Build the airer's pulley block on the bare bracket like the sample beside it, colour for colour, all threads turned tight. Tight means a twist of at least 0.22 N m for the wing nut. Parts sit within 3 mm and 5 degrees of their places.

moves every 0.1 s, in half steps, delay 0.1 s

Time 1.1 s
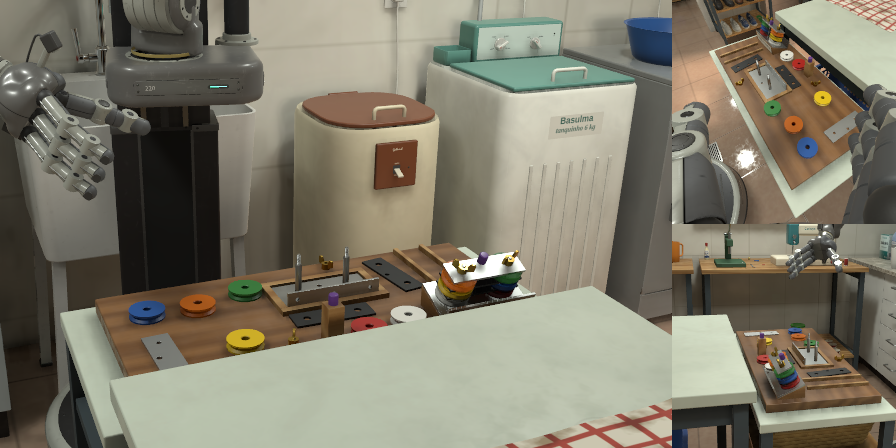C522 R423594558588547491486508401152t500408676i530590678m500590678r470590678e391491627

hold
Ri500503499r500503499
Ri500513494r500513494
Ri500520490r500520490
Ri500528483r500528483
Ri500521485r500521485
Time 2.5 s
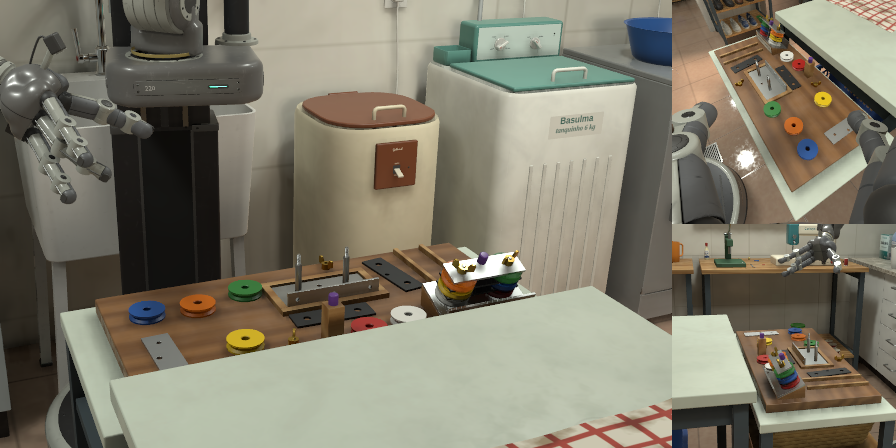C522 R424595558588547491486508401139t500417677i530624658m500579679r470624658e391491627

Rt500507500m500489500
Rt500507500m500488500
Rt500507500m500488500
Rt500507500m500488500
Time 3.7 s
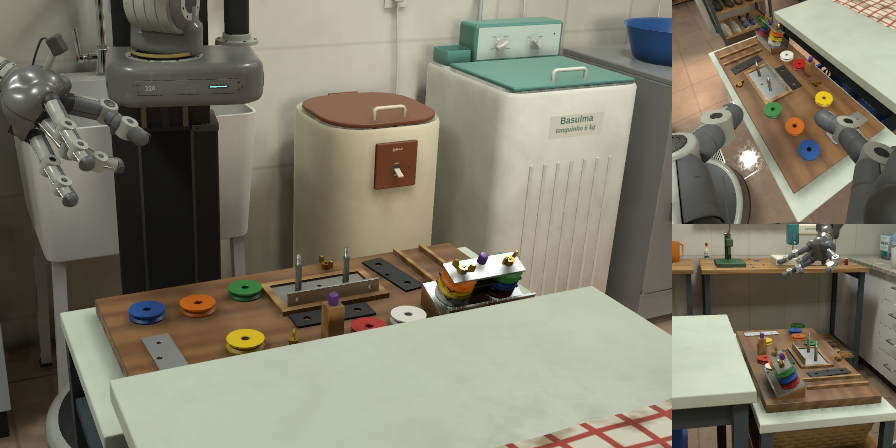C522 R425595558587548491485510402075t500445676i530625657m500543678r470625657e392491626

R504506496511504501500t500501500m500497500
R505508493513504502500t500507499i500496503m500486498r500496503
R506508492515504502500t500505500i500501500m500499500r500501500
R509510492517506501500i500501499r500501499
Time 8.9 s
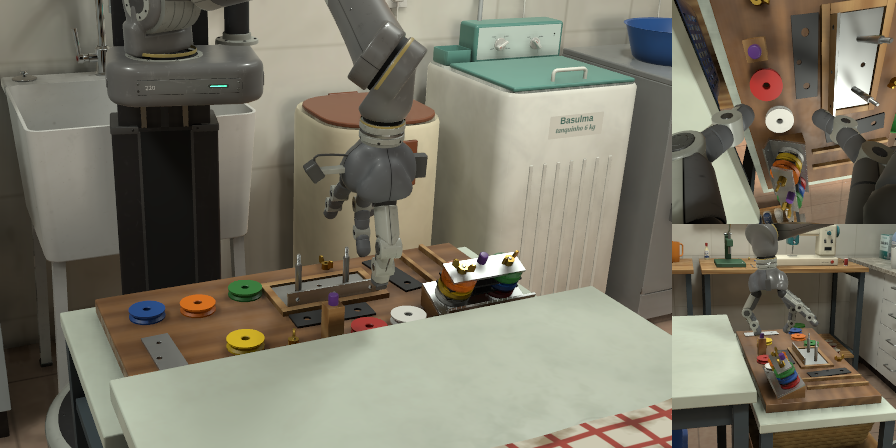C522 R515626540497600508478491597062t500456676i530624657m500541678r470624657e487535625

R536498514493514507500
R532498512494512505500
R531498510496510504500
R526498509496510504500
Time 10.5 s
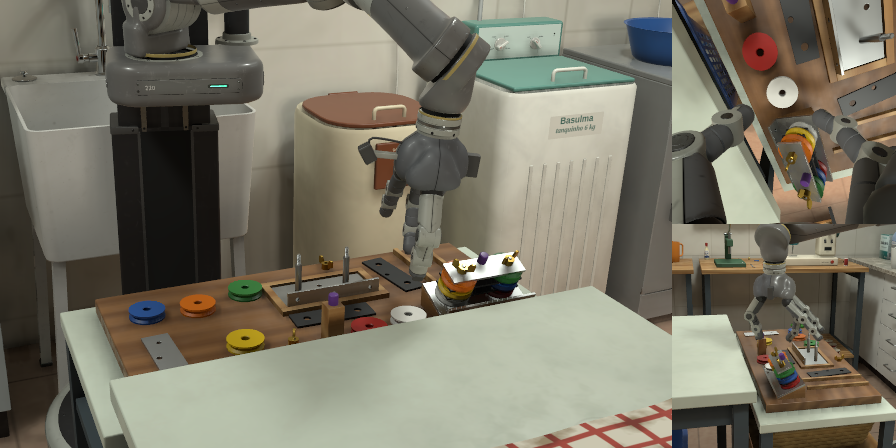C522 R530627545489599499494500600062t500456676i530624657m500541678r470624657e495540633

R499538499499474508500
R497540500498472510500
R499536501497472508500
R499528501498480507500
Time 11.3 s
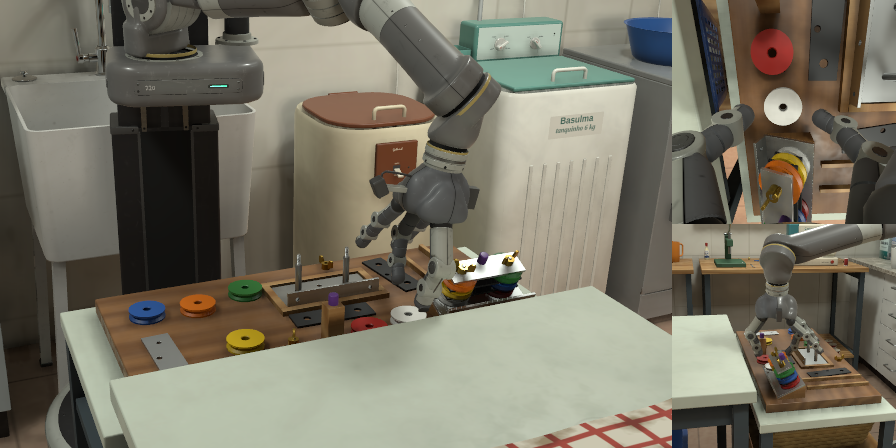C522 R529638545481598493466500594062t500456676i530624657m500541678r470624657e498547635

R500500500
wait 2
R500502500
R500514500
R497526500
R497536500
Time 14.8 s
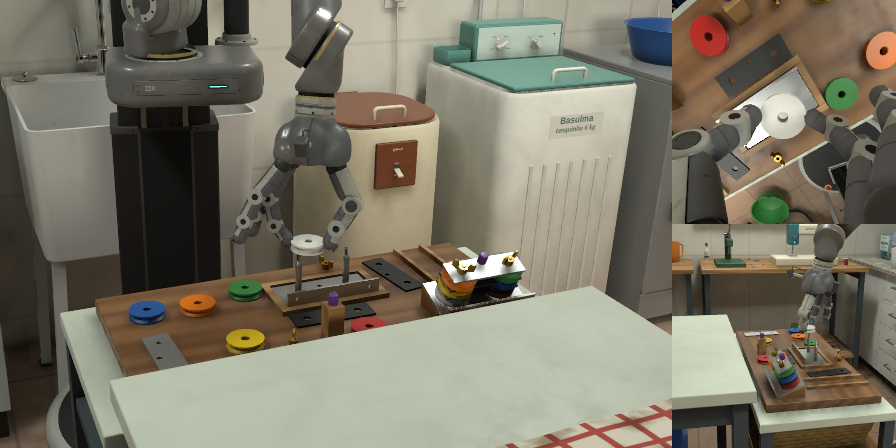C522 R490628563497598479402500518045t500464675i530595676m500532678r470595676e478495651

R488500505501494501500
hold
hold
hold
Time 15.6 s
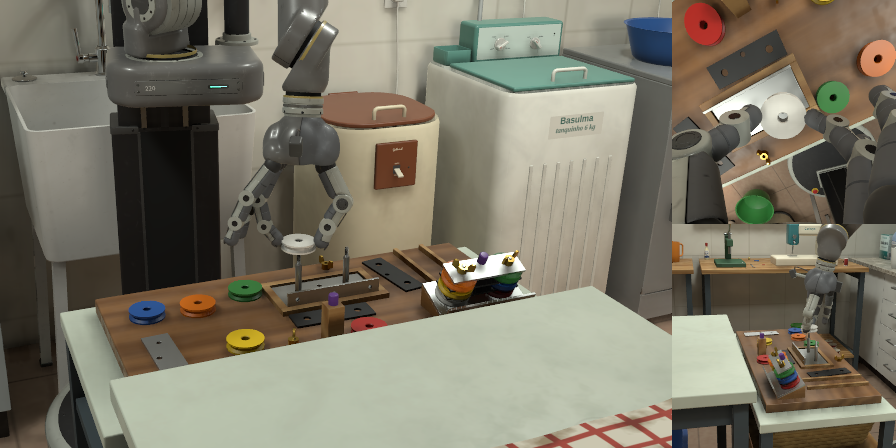C522 R488629564498598478401500511045t500464675i530595676m500532678r470594676e476493650

R500534500
R500544500
R500552500
R500552500499500499500t500511498m500483496
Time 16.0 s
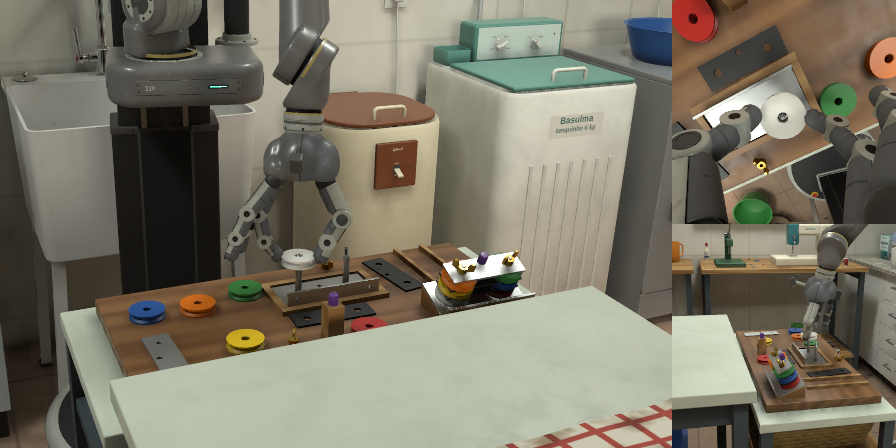C522 R488636564498598478401500510045t500464675i530595676m500532678r470594676e478497647

R500540500t500504499m500494499
R500524500t500499500m500501500
R500512500t500498500m500502500
Rt500497500m500503500
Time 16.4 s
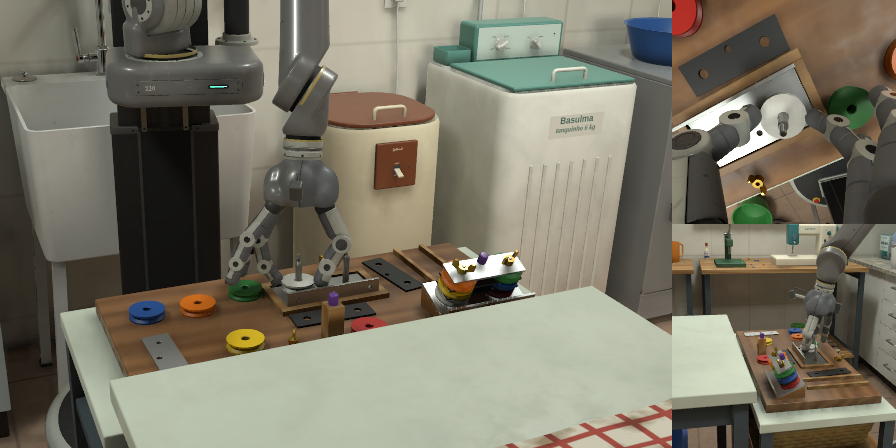C522 R488645564498598478401501510047t500463676i530595676m500534678r470594676e479502642

hold
Ri500509496m500502500r500509496
R500496500i500517491r500519490
R500478500t500499500i500522486m500501500r500519489
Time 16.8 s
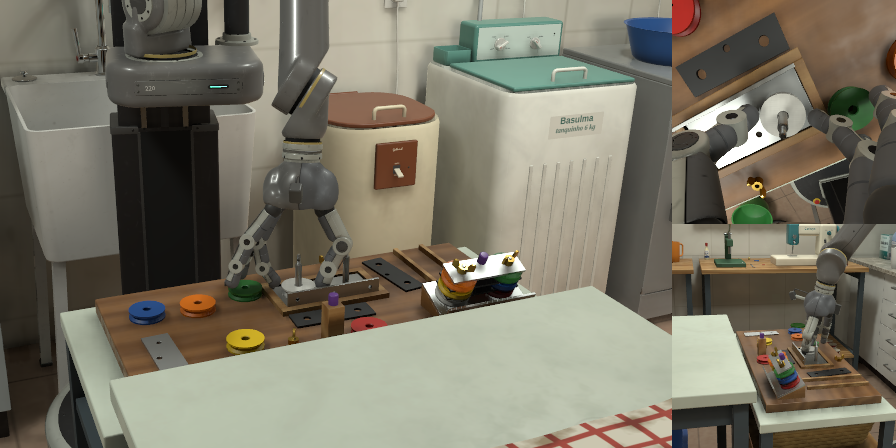C522 R488646564498598478401501510052t500461676i530597676m500536678r470596676e479502642

R503458497t500498500i500519487m500502500r500515490
R518450481i500513490r500511491
R538458458501498501500i500507494r500510492
R561482430i500504497
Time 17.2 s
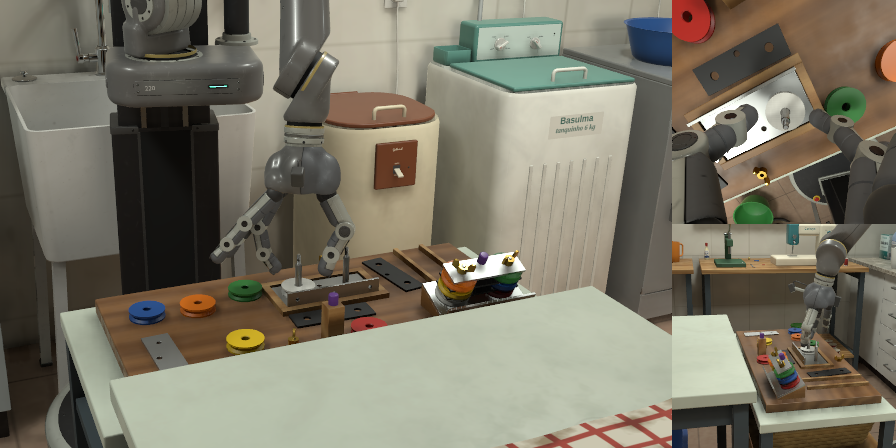C522 R489638563499597478401501510055t500460676i530620661m500538678r470617663e479499645

R578506413501496501500
R581514410501496499500r500501499
R573514417501496499500i500501499
R553510439
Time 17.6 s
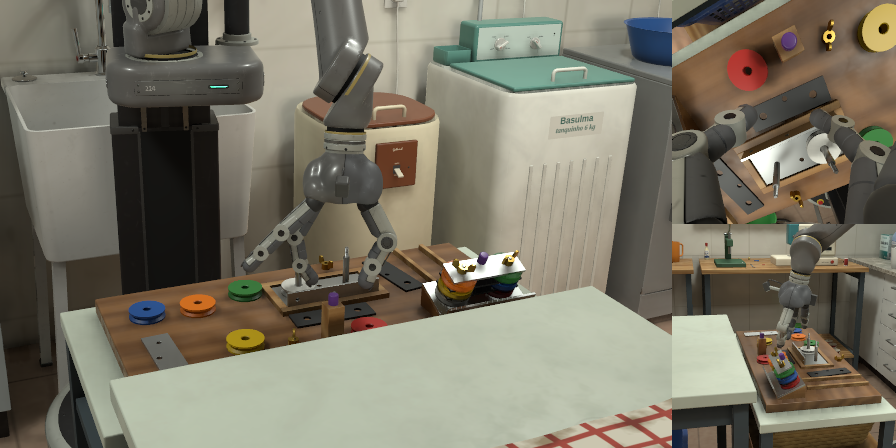C522 R505637545498598479400500508056t500459676i530624657m500538678r470624657e485513638

R536506460r500502498
R517502480
hold
R501500501
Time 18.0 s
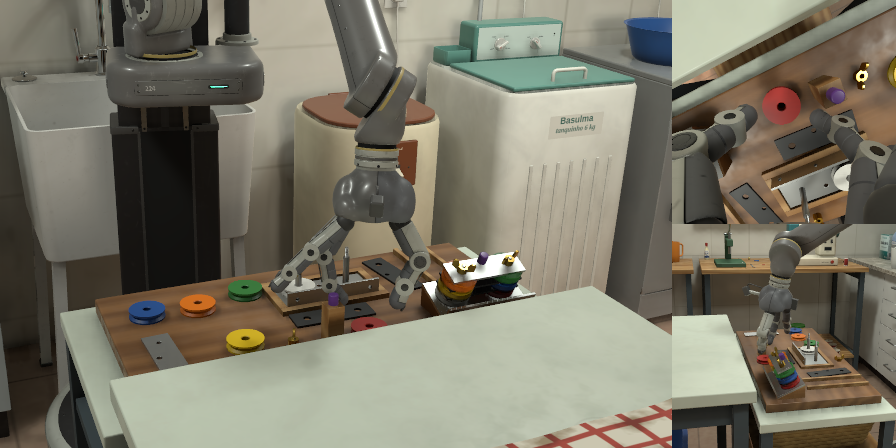C522 R514638535498598480400499507056t500459676i530625657m500539678r470623659e487523631

hold
hold
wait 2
R500502500
R499514499
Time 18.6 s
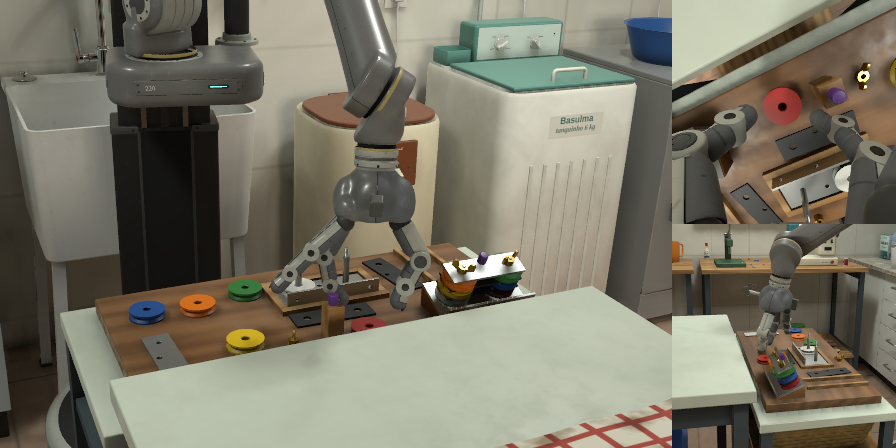C522 R514638536499598479400500507056t500459676i530625657m500539678r470623659e487523632

R499526499
R499536499
R500536500t500504500m500496500r500502498
R500530500t500502500i500499501m500496499r500501499
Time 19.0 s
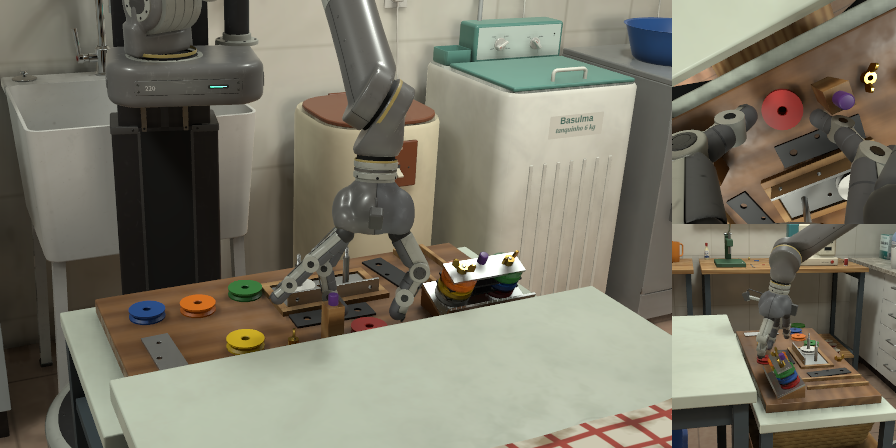C522 R514644535499598480400500507056t500459676i530625657m500539678r470623659e487526630

R499520499t500507499i500495505m500489498r500499501
Rt500501500i500499500m500498500r500502498
R500502500t500506499i500497502m500491499r500501499
Rt500511498i500494505m500484496r500497503
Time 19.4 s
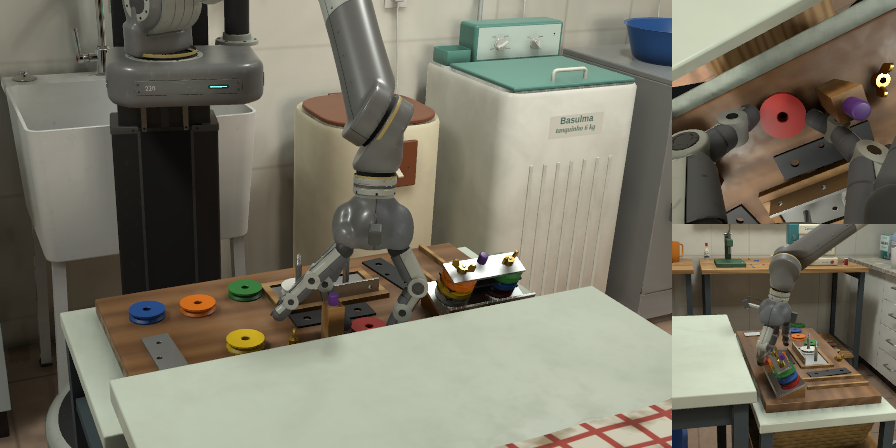C522 R514648535499598479400500507048t500462675i530622659m500533677r470622660e488529629

Rt500513497i500492506m500482495r500493506
Rt500511498i500492506m500486497r500491507
Rt500509499i500492506m500489498r500492506
R499500501t500508499i500492505m500491498r500494504
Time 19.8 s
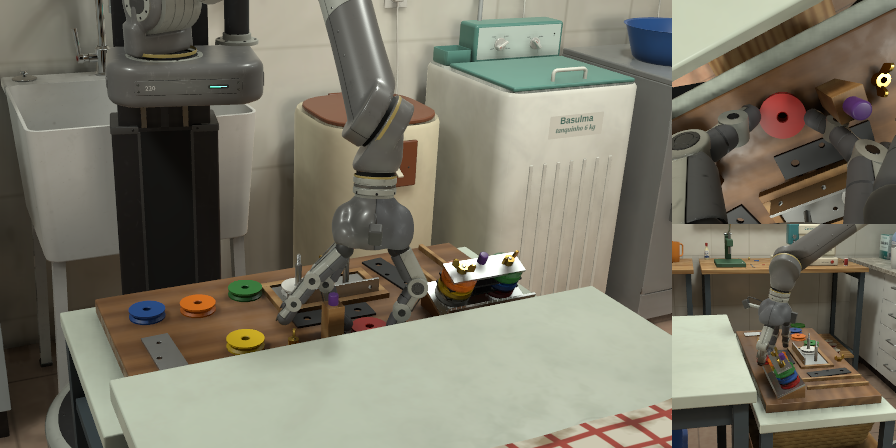C522 R514648535499598479400500507046t500463675i530614665m500532677r470615665e488529629

R500488500t500506499i500492505m500492498r500495503
R500470500t500507499i500492505m500490498r500496502
R498448504t500512497i500492505m500483495r500496502
R498434515500502500500t500515497i500492504m500479494r500495503
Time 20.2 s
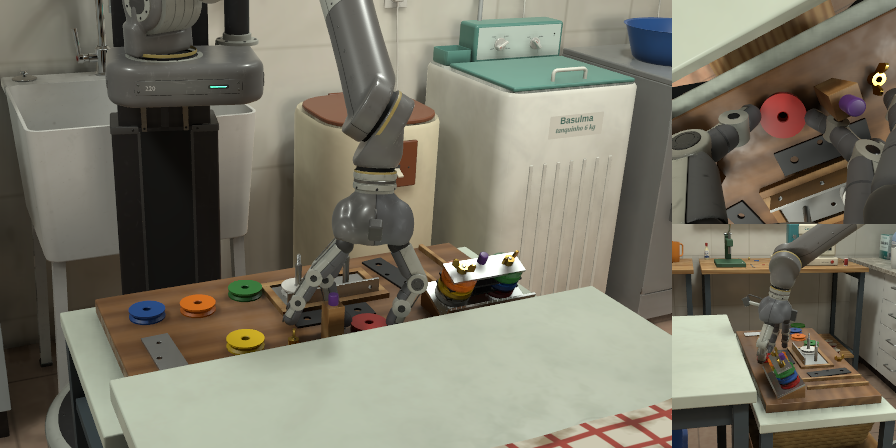C522 R514645535499598479400500507046t500463676i530605671m500533678r470608670e487527630

R492436545500508500500t500515496r500493504
R487444573500512500500t500515496i500496502m500478494
R482446588500514500500i500497501r500496502
R480448595501516501500r500497501
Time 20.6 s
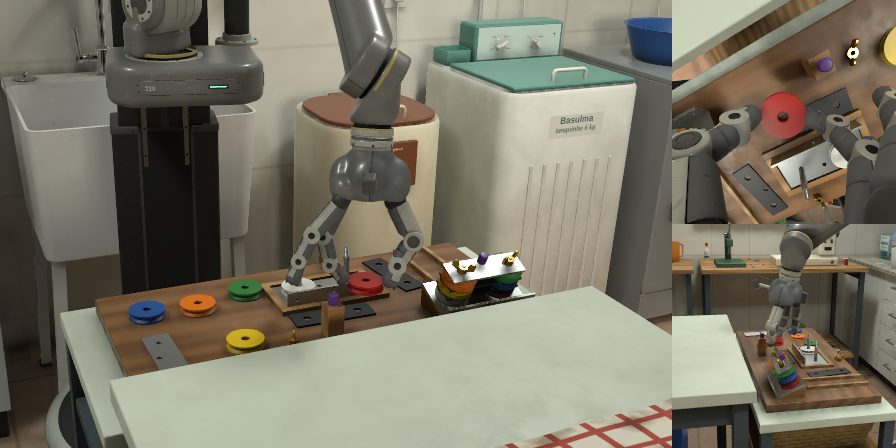C522 R512632544498598479401501512045t500464676i530597675m500532677r470601674e487513640

R480452595501518501500
R483458592501516501500r500497501
R485488577501512501500r500496501
R488522556503510503500
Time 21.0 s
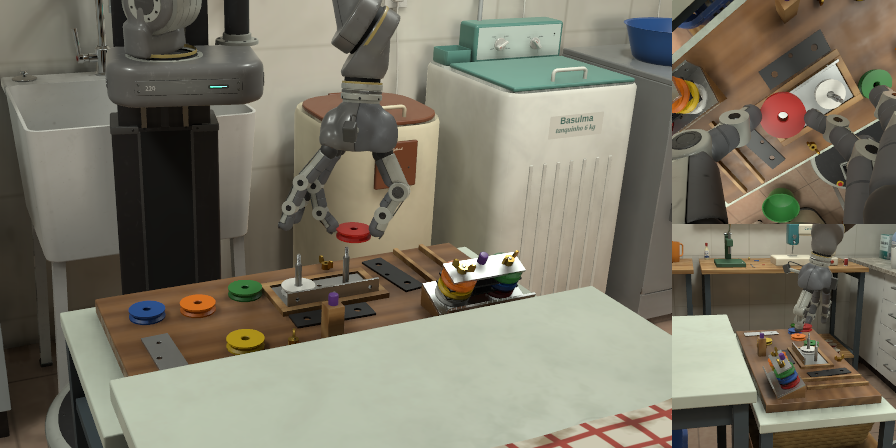C522 R508621565497598479403502524045t500464676i530595676m500532677r470597675e485498658

R494540527
R498536507501502501500
R499520501
hold
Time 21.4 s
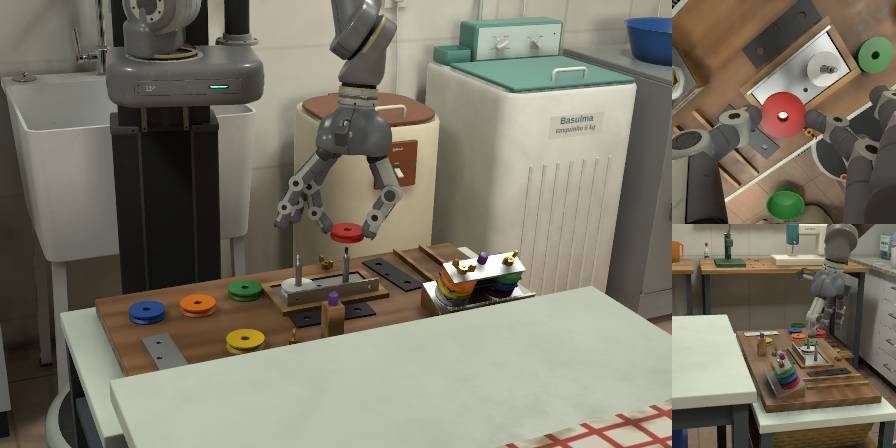C522 R506627573494598480404500529045t500464676i530595676m500532677r470594676e487499661

hold
R500502500
R500506500
R500514500
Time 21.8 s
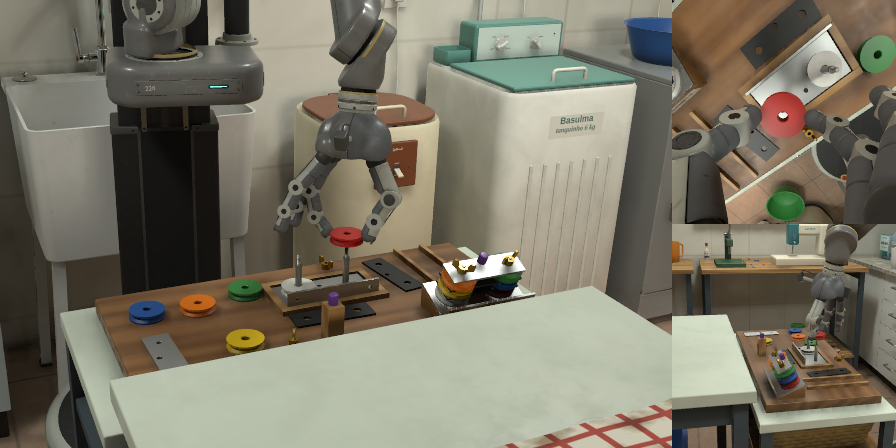C522 R506628573494598480404500529045t500464676i530595676m500532677r470594676e487499661

R500522500
R500534500
R500542500499498499500
R500550500
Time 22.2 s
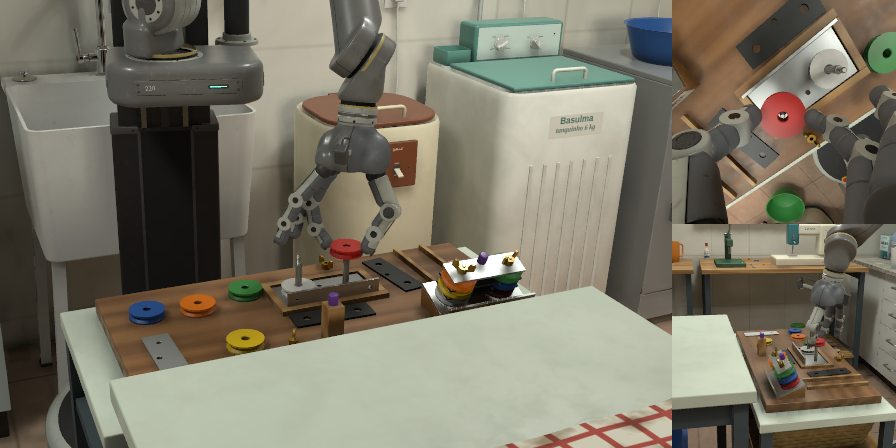C522 R506635573494598480404500528045t500464676i530595676m500532677r470594676e489502659

R500550500t500511498m500483496
R500538500t500504499m500494499
R501524501t500499500m500501500
R499512501500500500500t500498500m500502500
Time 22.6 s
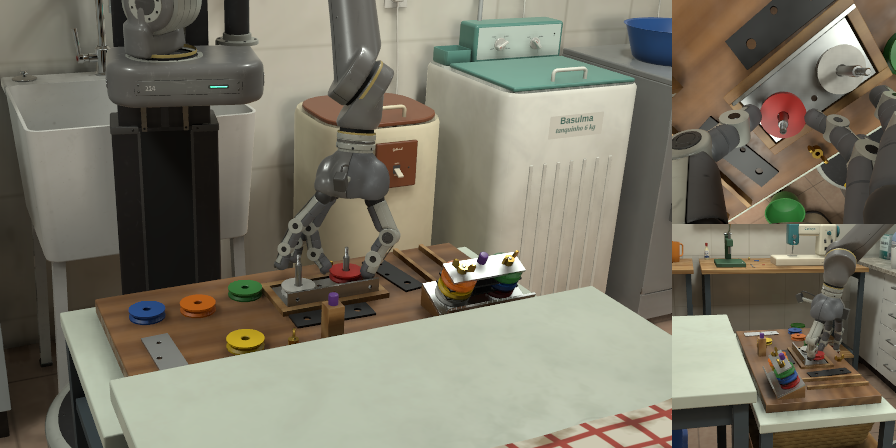C522 R506644573495598480404501528046t500463676i530595676m500533678r470594676e491507655

Rt500497500m500503500
hold
R500498500t500498500i500505498m500502500r500506498
Rt500499500i500517491m500502500r500518491
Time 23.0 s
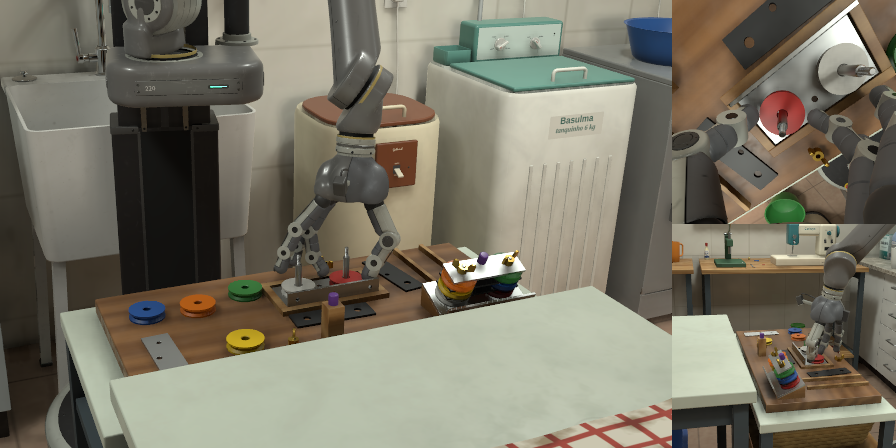C522 R506645573495598480404501528052t500461676i530595676m500536678r470594676e492508655

Ri500520489r500520489
R500488500i500519488r500518488
R500468500i500514490r500514490
R501446501i500509493r500510492
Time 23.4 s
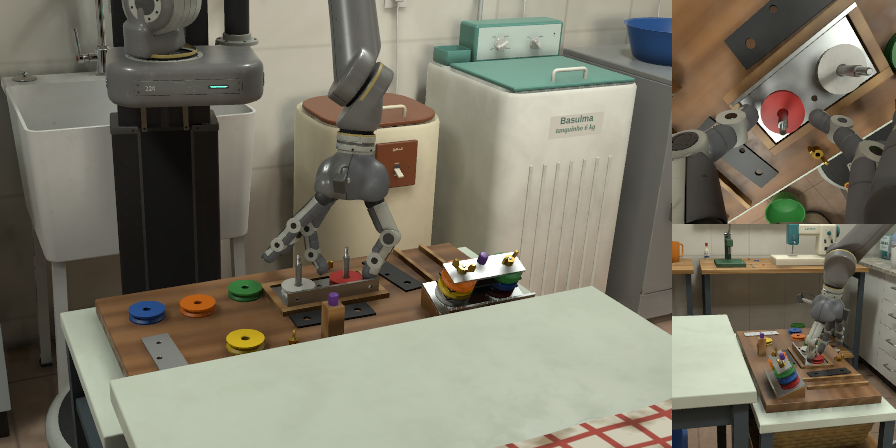C522 R506643573495598480404501528054t500460676i530617663m500538678r470616664e492508655

R503428503500496500500
R508430506500486500500t500508500i500503497m500492500r500503497
R520456514503472500500t500512500m500488500
R531484520503458500500t500512500m500488500
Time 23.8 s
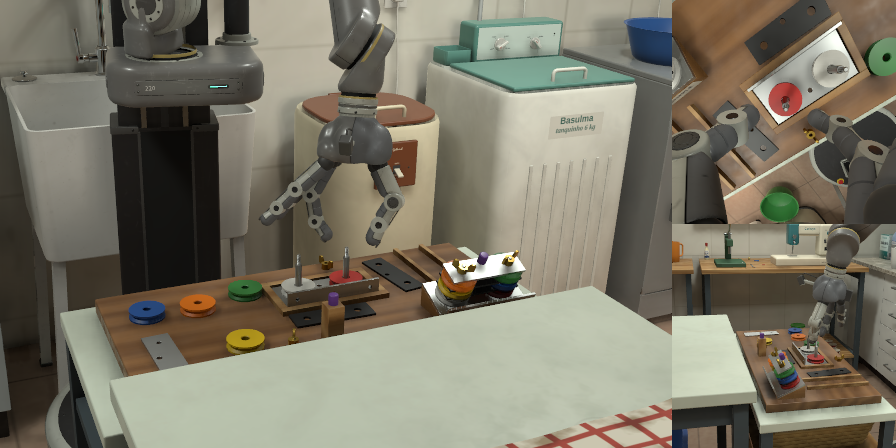C522 R508629574497598480402501520047t500463676i530624658m500534678r470624657e487499660

R541508525503446500500t500502499m500497499
R545520527501440501500t500507498i500496504m500490497r500496504
R546524528503440500500t500501500i500500501m500498500r500500501
R542524527503444500500t500507499i500497503m500491498r500497503
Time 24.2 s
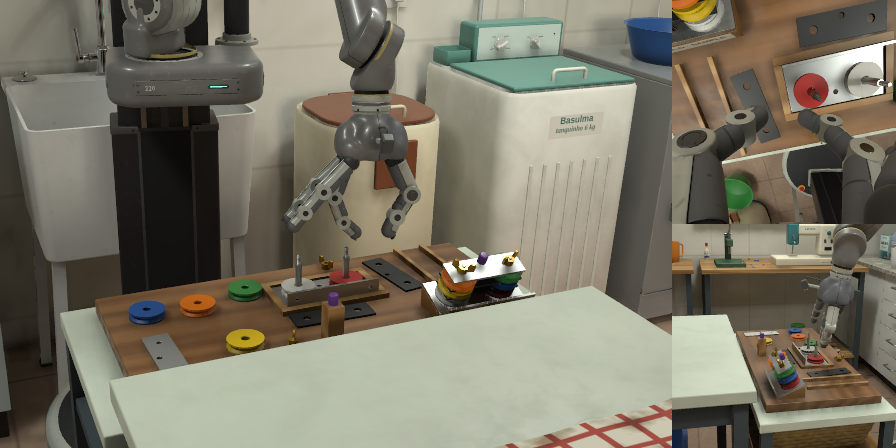C522 R517631580504598482402500478028t500472675i530623658m500523676r470624658e483496658

R536520522503454500500t500510498i500495504m500486496r500495504
R526522517501466499500t500500501i500501498m500500501r500501498
R515526511501480499500i500504497m500507503r500504497
R505522506501490499500t500496502
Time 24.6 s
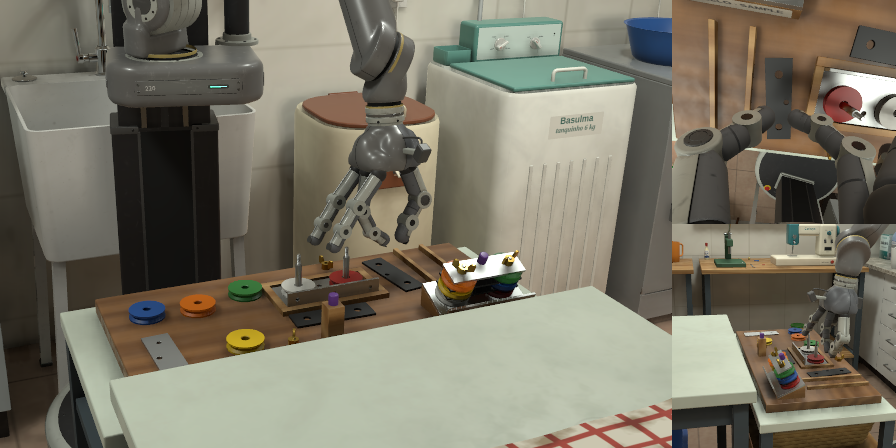C522 R524636584509598485414500448016t500477675i530621660m500516676r470621660e481497653

hold
R500502500500500500500
hold
R500500500
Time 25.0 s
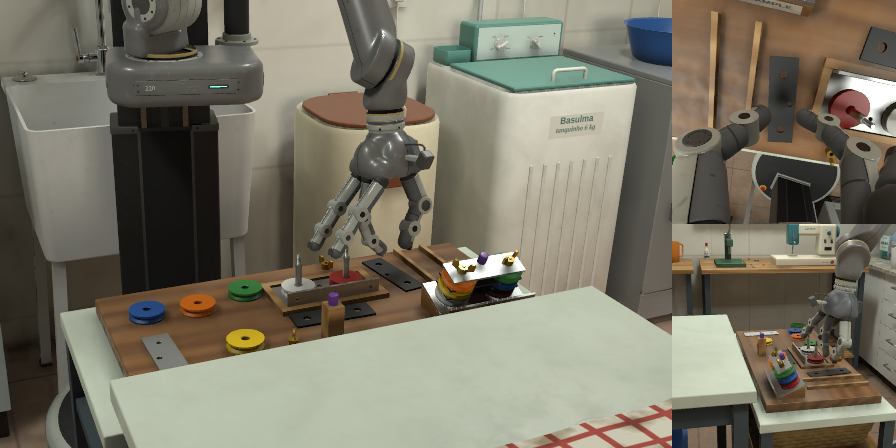C522 R525638585510599486416500446026t500474676i530625657m500523678r470625657e482498651

R499502501501500501500t500501500m500499500
R497506503505500503500
R497512503512500508500
R497518503518500511500
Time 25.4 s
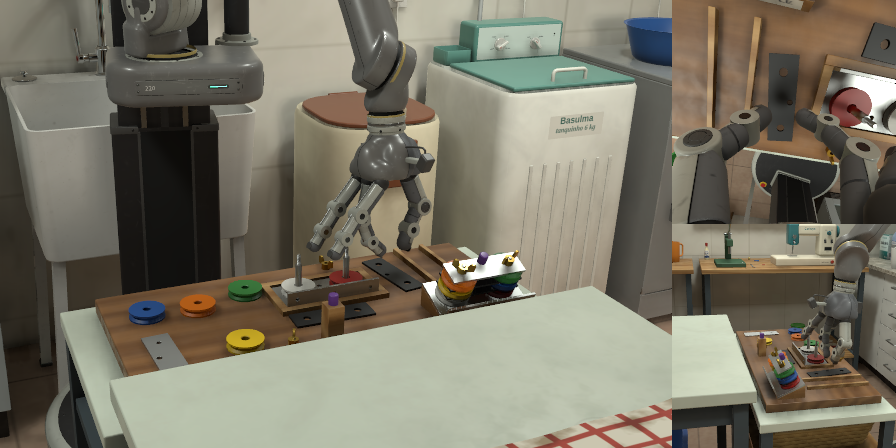C522 R524639585508599489416500446025t500475676i530625657m500523678r470625657e482499651

R496524501516500509500
R497532503512500508500
R497532503507500505500t500505500m500495500
R500526500
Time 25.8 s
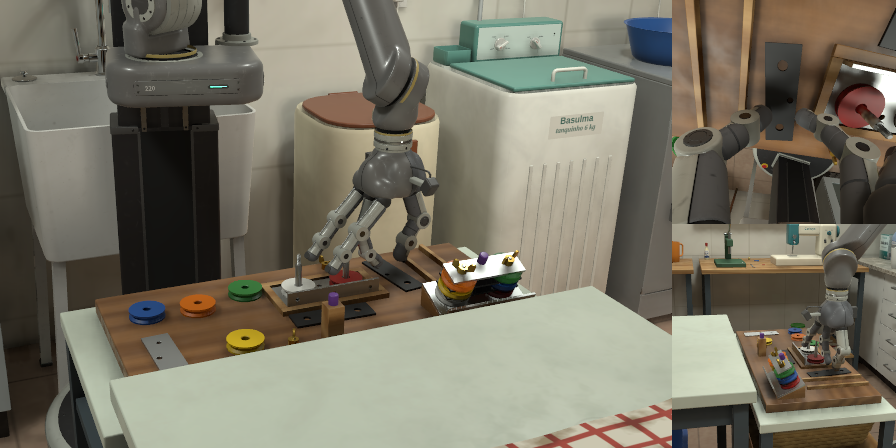C522 R523645586500600499416500446024t500475676i530625657m500522678r470625657e485506646

R500514500t500502500m500498500
R499506501t500506498i500497503m500492497r500497503
Rt500509497i500493506m500487495r500493506
Rt500510496i500493506m500485494r500493506
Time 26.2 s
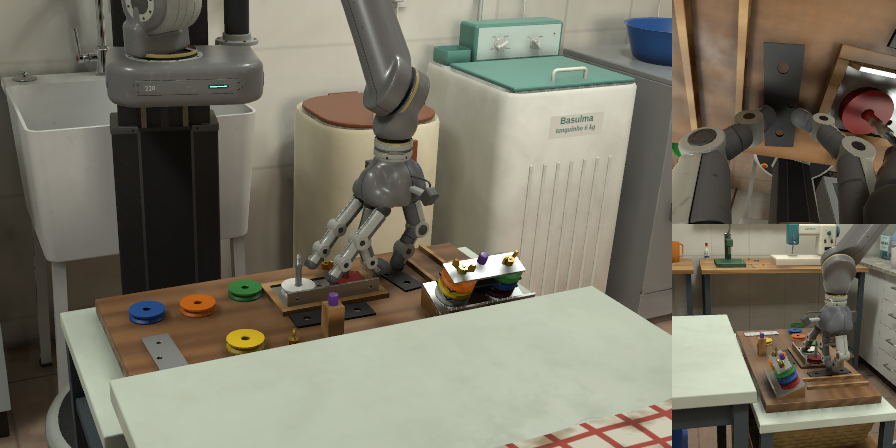C522 R523648586500600500416500446015t500480675i530624658m500518677r470624658e487508645

Rt500511496i500492506m500484494r500492506
Ri500492506r500492506
Ri500492506r500492506
R500494500i500492505r500492505
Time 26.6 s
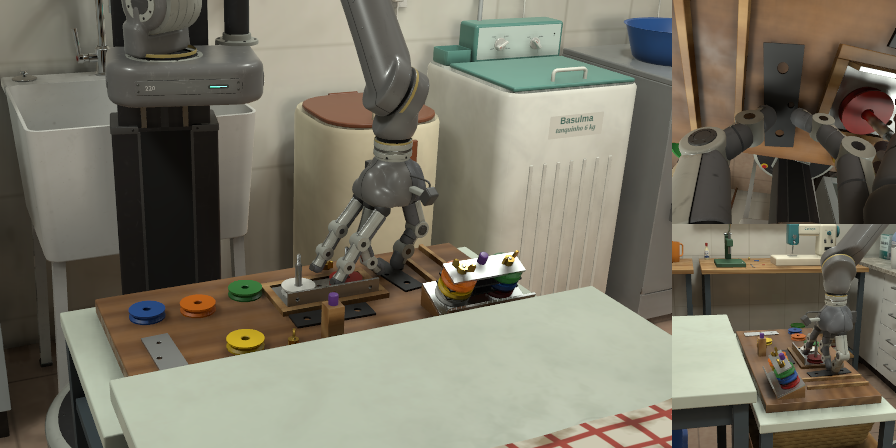C522 R523648586501600500416500446015t500480675i530614666m500518678r470614666e486508645

R500478500t500510496i500492505r500492505
R501454501i500492505m500485494r500492505
R500432500500502500500t500510497i500492505r500492505
R495428497501510501500t500509497i500493504m500486495r500493504
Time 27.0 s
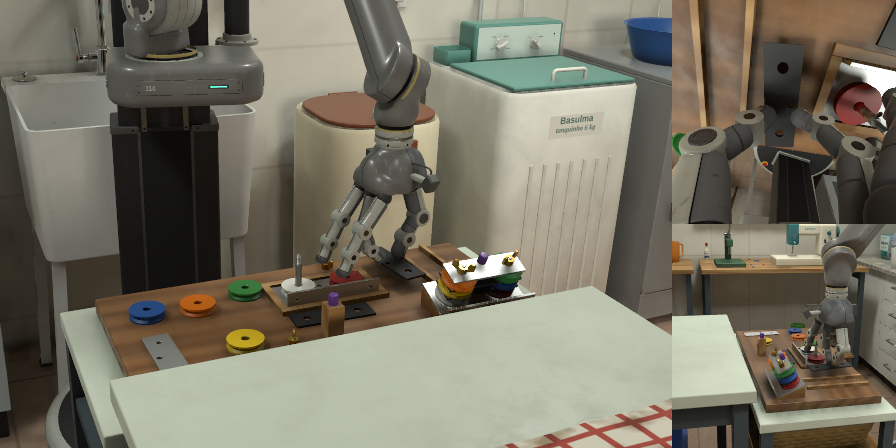C522 R524641586501600500416500446015t500480675i530604672m500518678r470604672e485505646

R489440494501522501500r500496502
R485460489500532500500t500511496m500483493
R480476486500540500500t500512495i500498501m500482492r500498500
R474486483500548500500
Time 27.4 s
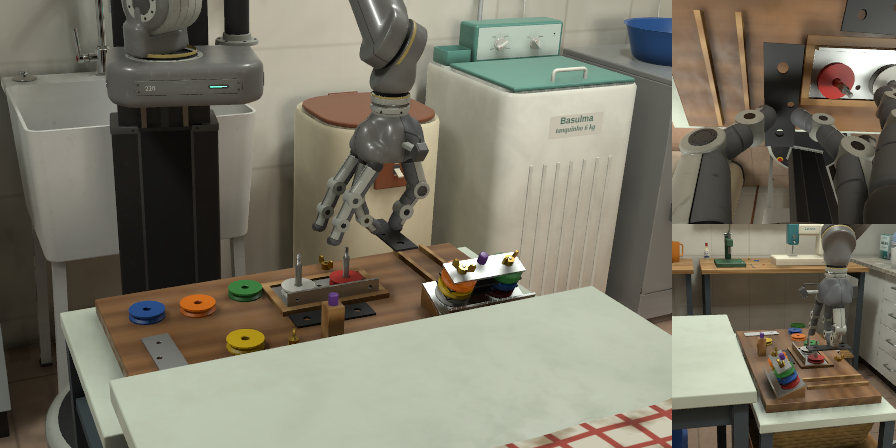C522 R521629584500600500407500464014t500480676i530599675m500517678r470598675e482499651

R471492483500556500500r500497501
R470496481500560500500i500499500
R469500480501562501500
R467500478501562501500i500498500
